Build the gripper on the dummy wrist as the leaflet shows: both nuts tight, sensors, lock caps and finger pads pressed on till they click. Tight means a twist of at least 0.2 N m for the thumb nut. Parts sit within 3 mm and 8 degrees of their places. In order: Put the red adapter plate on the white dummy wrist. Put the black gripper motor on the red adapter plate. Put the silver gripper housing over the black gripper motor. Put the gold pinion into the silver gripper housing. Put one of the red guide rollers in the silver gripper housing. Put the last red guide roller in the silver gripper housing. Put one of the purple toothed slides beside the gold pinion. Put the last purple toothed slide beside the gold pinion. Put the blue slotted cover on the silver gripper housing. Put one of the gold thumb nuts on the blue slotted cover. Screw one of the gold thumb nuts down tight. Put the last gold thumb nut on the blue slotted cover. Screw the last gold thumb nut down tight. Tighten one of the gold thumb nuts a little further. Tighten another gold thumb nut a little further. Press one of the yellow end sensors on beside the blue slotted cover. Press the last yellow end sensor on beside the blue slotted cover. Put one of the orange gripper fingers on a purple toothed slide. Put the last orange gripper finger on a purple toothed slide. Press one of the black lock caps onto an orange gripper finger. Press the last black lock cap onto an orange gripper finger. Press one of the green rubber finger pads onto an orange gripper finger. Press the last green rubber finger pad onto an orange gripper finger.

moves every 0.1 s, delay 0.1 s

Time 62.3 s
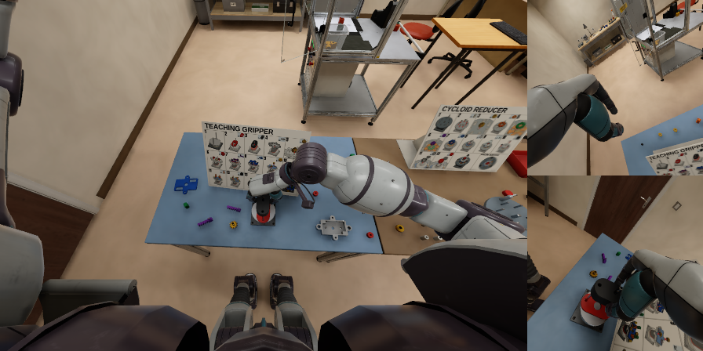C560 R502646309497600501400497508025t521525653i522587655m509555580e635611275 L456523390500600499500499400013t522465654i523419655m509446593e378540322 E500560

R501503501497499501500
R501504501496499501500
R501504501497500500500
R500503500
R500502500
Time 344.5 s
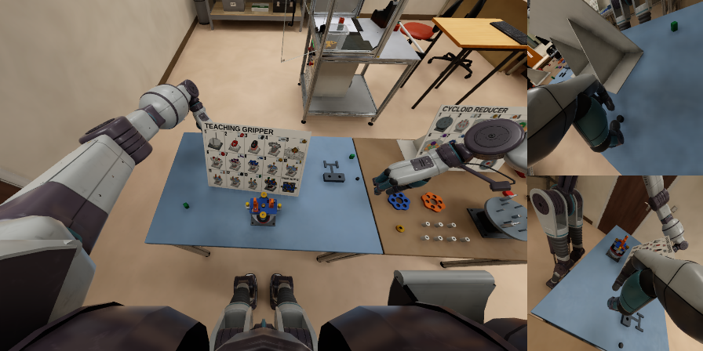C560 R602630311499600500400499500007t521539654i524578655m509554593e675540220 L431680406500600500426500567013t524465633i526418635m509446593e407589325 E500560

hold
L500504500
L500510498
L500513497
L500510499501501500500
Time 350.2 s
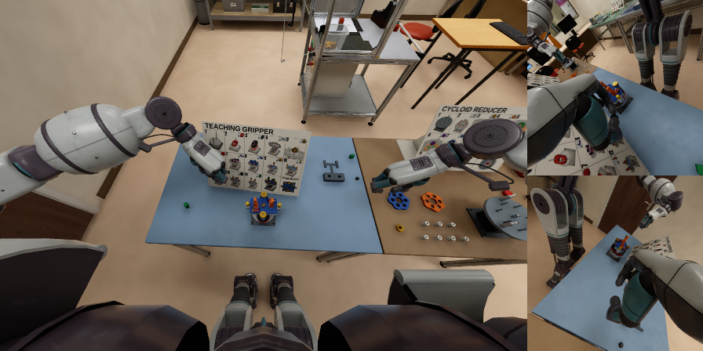C560 R602630311500600500400500500013t524535633i526582635m509554593e675540221 L468635322499600499408500539002t524459633i528429635m509445579e351580278 E500560

L559499487500487499500
L559499488500487499500
L559498488500487499500
L559500488501487498500
L556509488501488499500
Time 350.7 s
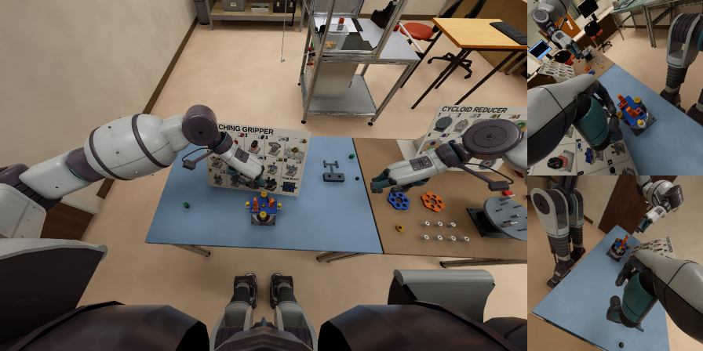C560 R602630311500600500400500500013t524535633i526582635m509554593e675540221 L495634316499600498402499520002t524459633i528429635m509445579e365592290 E500560

L550520490500488499500
L535530493500489499500
L519536497501491499500
L506534499
L501527500
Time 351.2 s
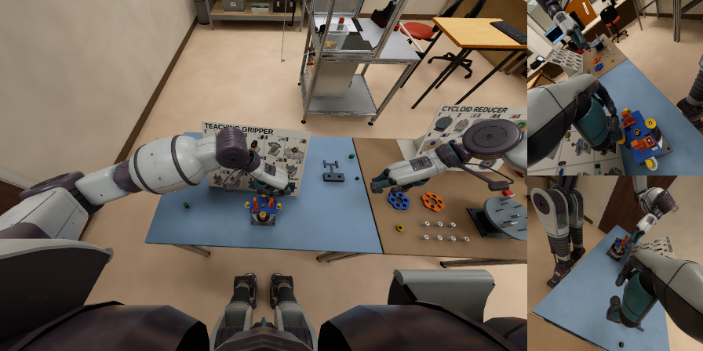C560 R602630311500600500400500500013t524535633i526582635m509554593e675540221 L510648312499600498400499505002t524459633i528429635m509445579e376605291 E500560

L500516501
Lt501497499i500504498
Lt501498500i500503499m500500501
Lm500500503
hold
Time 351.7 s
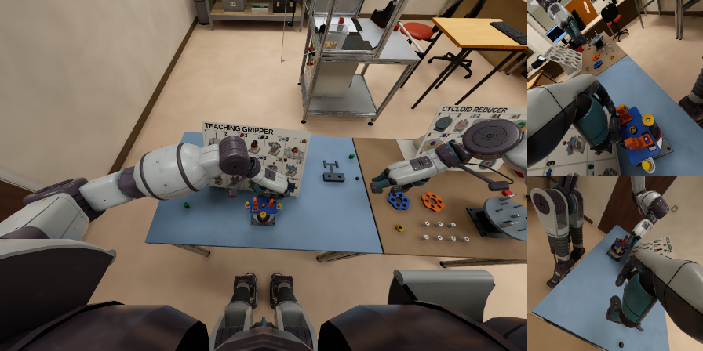C560 R602630311500600500400500500013t524535633i526582635m509554593e675540221 L510652313500600499400500505002t525459633i527429635m509445580e376607289 E500560

Lm500501503
hold
hold
L500501499
L499502498
L499504497
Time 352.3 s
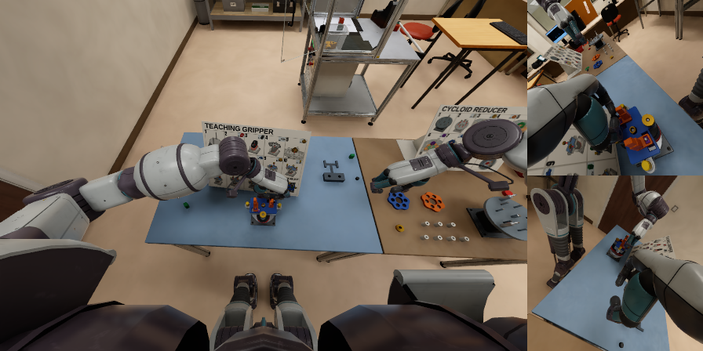C560 R602630311500600500400500500013t524535633i526582635m509554593e675540221 L510653312500600499400500505002t525459634i527429635m509446583e376607289 E500560

L499504497
L500504498
L500503500
L500503500
L500502500
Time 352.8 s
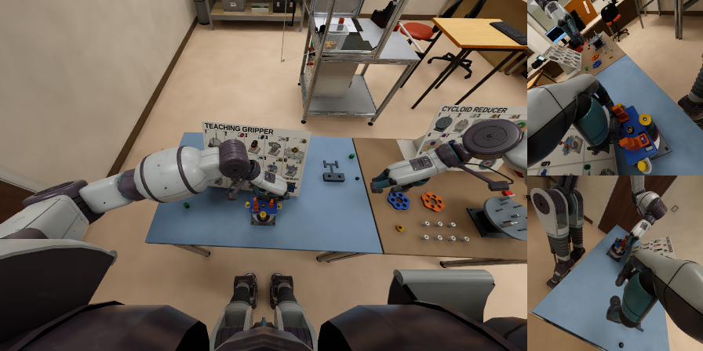C560 R602630311500600500400500500013t524535633i526582635m509554593e675540221 L510655312500600499400500505002t525459634i527429635m509446583e376607288 E500560

L500502500
L500503500
L500504500
L500504500
hold
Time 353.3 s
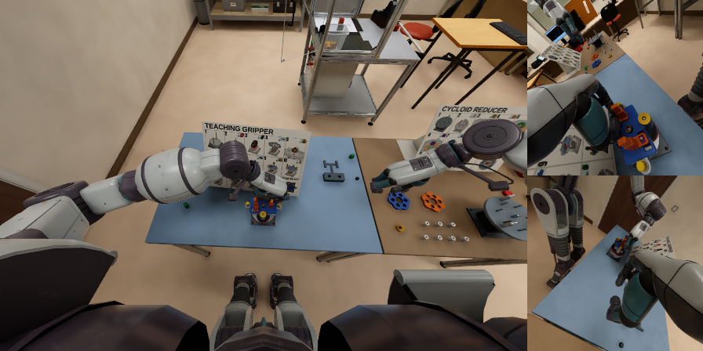C560 R602630311500600500400500500013t524535633i526582635m509554593e675540221 L510656312500600499400500505002t525459634i527429635m509446583e376608287 E500560

L500502500
hold
L500502500
hold
hold
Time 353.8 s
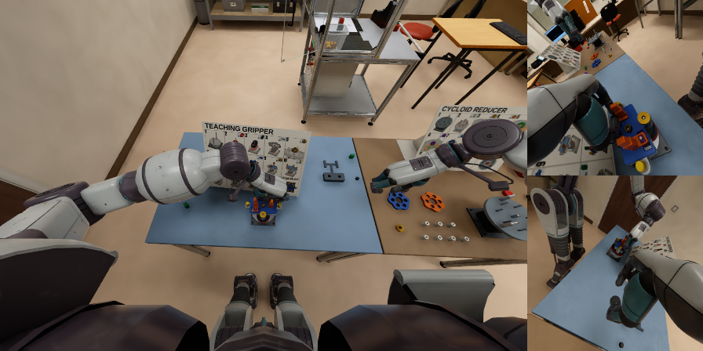C560 R602630311500600500400500500013t524535633i526582635m509554593e675540221 L510657312500600499400500505002t525459634i527429635m509446583e376608287 E500560

L500502500t499497499m500500501
hold
Li501503498m500499499
Lt500496498i501504498m500499498
Lm500499497
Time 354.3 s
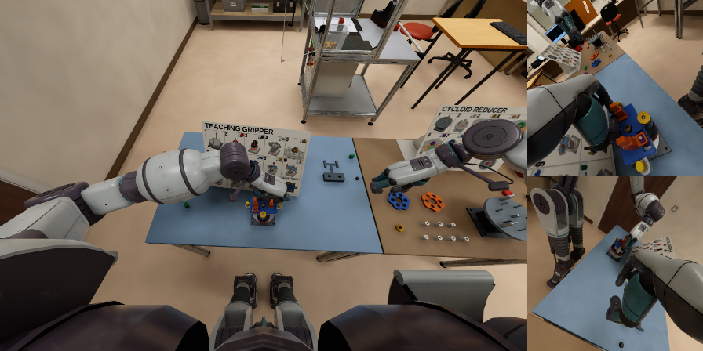C560 R602630311500600500400500500013t524535633i526582635m509554593e675540221 L510657312500600499400500505002t524459633i527429635m509445582e376608287 E500560

hold
L499500500t500499500i500501500m500500501
L499499500t500501500i500499500
hold
L500499500t500502500i500499500
L500496500i500498500
L501493500t500504500i499494500m500501504
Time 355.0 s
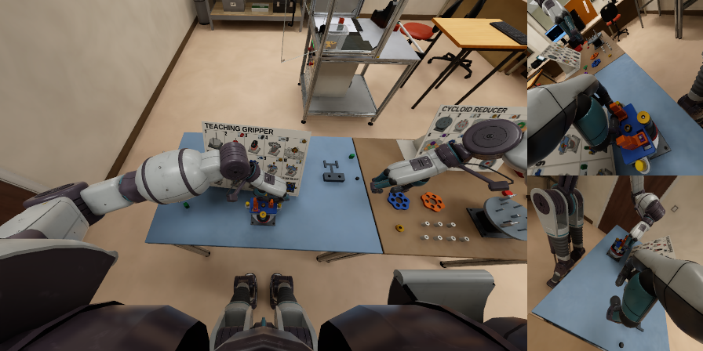C560 R602630311500600500400500500013t524535633i526582635m509554593e675540221 L509656312500600499400500505005t524461633i527427635m509445582e376608287 E500560

L500487500t500505500i499492500m500501507e499494507
L500481500t500503500m500500507e499492509
L500472500m500500506e499490511
L498465501500499500500e499488511
L490459502500496500500e491482506
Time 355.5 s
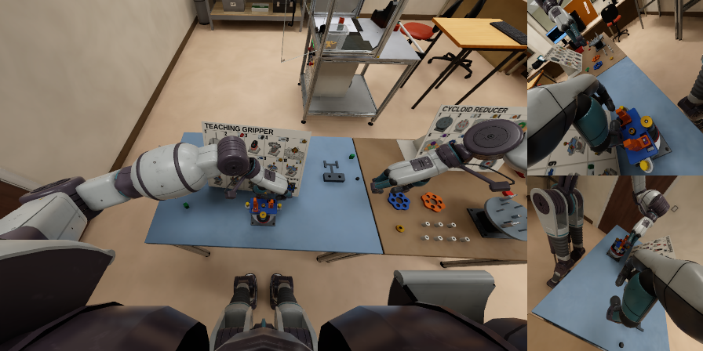C560 R602630311500600500400500500013t524535633i526582635m509554593e675540220 L509644311500600499400500504012t524465633i526419635m509446592e375604291 E500560

L479459504500493500500m500500501
L463474508500490499500
L450495511499489499500
L443509513500488499500
L444514513500488499500
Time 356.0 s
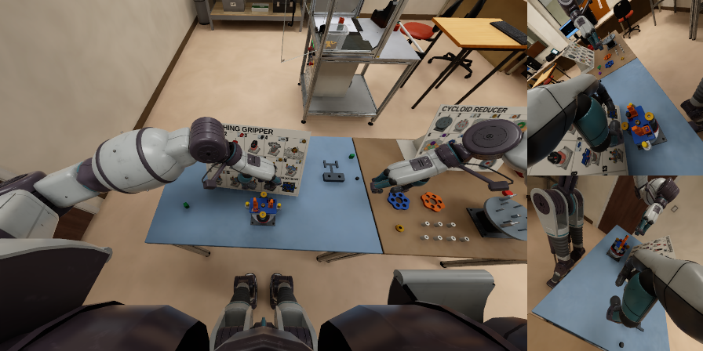C560 R602630311500600500400500500013t524535633i526582635m509554593e675540221 L490635316501600500401501487012t524465633i526419635m509446593e358591280 E500560

L445516513500489499500
L445517513500489499500
L445516513501488499500
L445516513501488499500
L445516513501488499500
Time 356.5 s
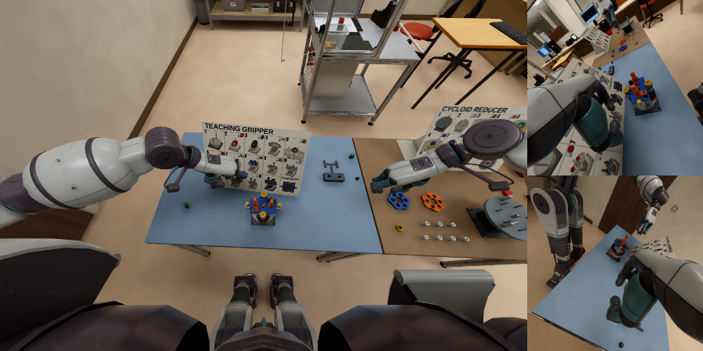C560 R602630311499600500400499500013t524535633i526582635m509554593e675540221 L462643323504600501406504467012t524465633i526419635m509446593e340575257 E500560

L445516513500489499500
L445516513500488499500
L446516514501488499500
L447516512501489499500
L448515512501489499500
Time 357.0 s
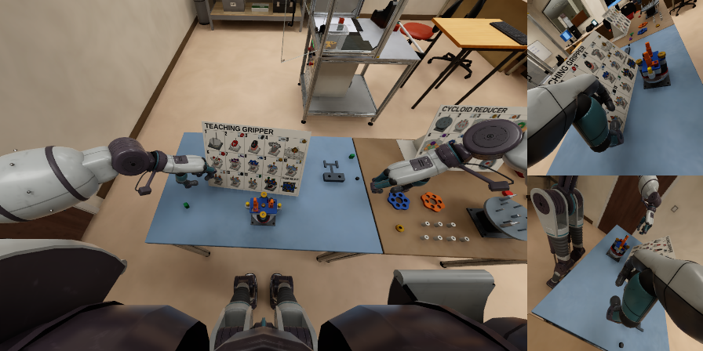C560 R602630311500600500400500500013t524535633i526582635m509554593e675540221 L437650329505600502414506450012t524465633i526419635m509446593e333559243 E500560

L453514511501490499500
L461515509501491500500
L472515507501494500500
L482514504
L491509502
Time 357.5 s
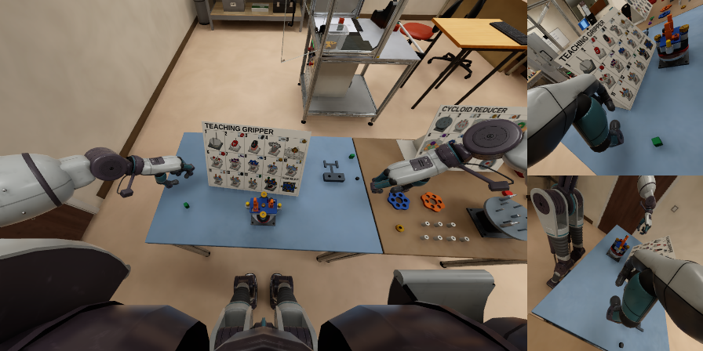C560 R602630311500600500400500500013t524535633i526582635m509554593e675540221 L417658334506600504422508438012t524465633i526419635m509446593e331553238 E500560

hold
hold
hold
L500500500
B499500500
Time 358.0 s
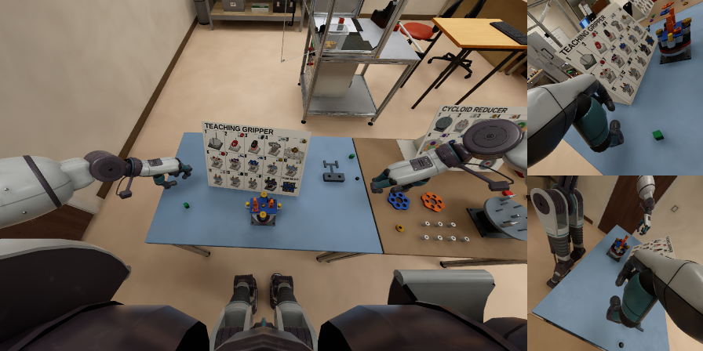C560 R602630311500600500400500500013t524535633i526582635m509554593e675540221 L415659334506600504422507438012t524465633i526419635m509446593e331553238 E500560

B490500500
B475500500
B462500500
B458500500
B465500500
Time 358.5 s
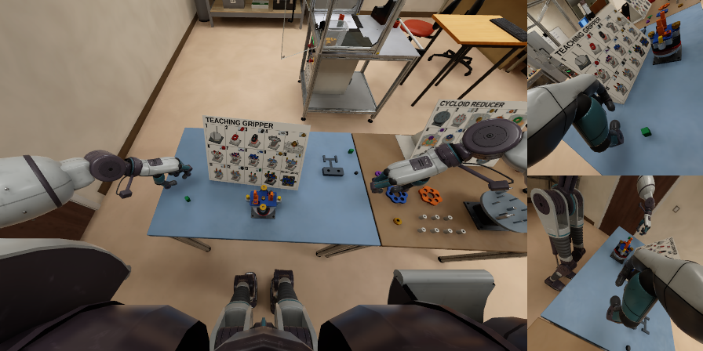C560 R602630311500600500400500500013t524535633i526582635m509554593e675540224 L415659334506600505422508438012t524465633i526419635m509446593e331553242 E500560

B481500500
hold
hold
hold
hold
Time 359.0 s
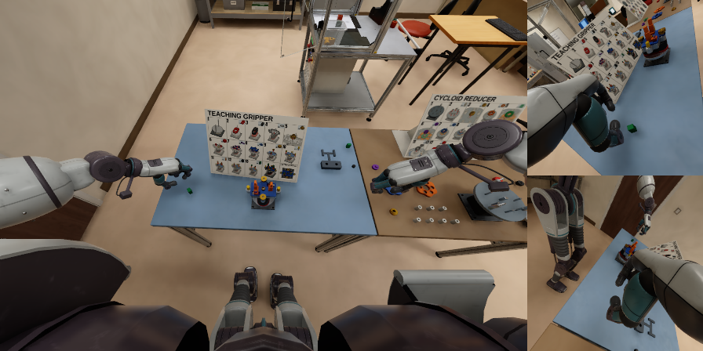C561 R602630310500600499400500500013t524535633i526582635m509554593e675540218 L415660333506600504422507438012t524465633i526419635m509446593e331553236 E500560

hold
hold
hold
hold
hold
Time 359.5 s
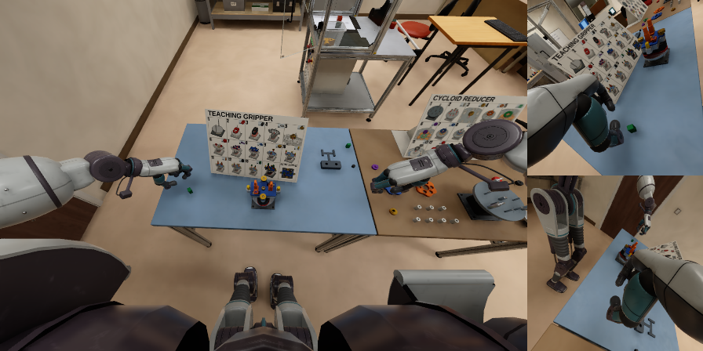C560 R602630311500600500400500500013t524535633i526582635m509554593e675540221 L415659334506600504422507438012t524465633i526419635m509446593e331553238 E500560

hold
R502506509502497500500
R504513521504493500500
R507520535505490500500
R508522543506489501500
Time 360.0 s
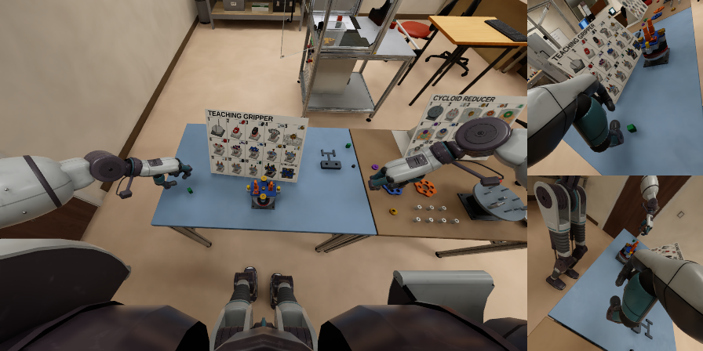C560 R604636321499600505401500490013t524535633i526582635m509554593e675540230 L415659334506600505422507438012t524465633i526419635m509446593e331553239 E500560

R508524545506488501500
R508525544507487501500
R509524544508487501500
R509525544508488501500e489504548
R509525545507488502500
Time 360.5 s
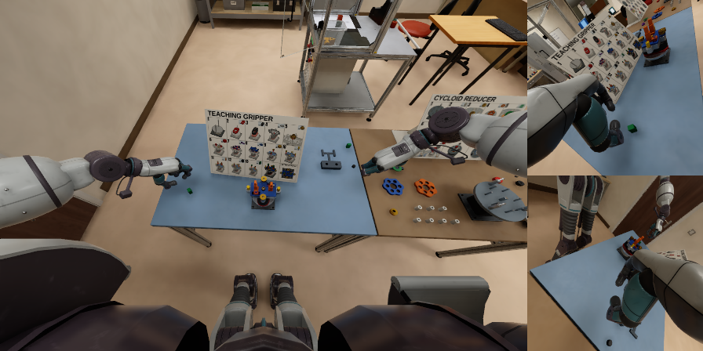C560 R608648345494598516405499468013t524535633i526582635m509554593e671542256 L415659334506600505422507438012t524465633i526419635m509446593e331553239 E500560

R509525546507487502500
R509527545507487502500
R509526544507487502500e481515544
R509529540507488502500e480517542
R508532534506489502500e479520538
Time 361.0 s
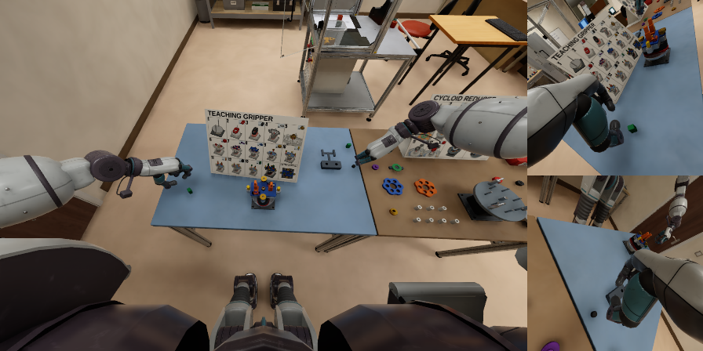C560 R612660366485596524414499449013t524534633i526582635m509554593e662549279 L415659334506600504422507438012t524465633i526419635m509446593e331553238 E500560

R505535523505490502500e481522529
R503532514505492502500e485520520
R502529505503496501500e490516512
R502522500
R500511499
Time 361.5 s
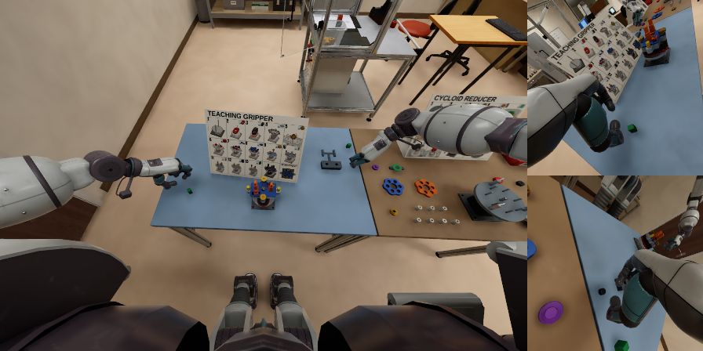C561 R614676372479594527421500439013t524534633i526582635m509554593e655558289 L415659333506600504422507438012t524465633i526419635m509446593e331553238 E500560

hold
R500500500
hold
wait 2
R501506497
R502512494e500512495
